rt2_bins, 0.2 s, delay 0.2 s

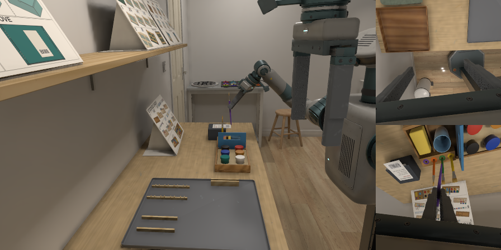R 396 -660 252, 57 -22 -79, 47 88 10, 8. L 394 394 477, 0 0 -100, 0 -100 0, 128. Base. Camera 594 861 627, 3 -95 -30, -100 -2 -4

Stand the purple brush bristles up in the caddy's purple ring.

0 141 121 107 127 128 128 254 129 128 128 128 128 128 0 128 128 128
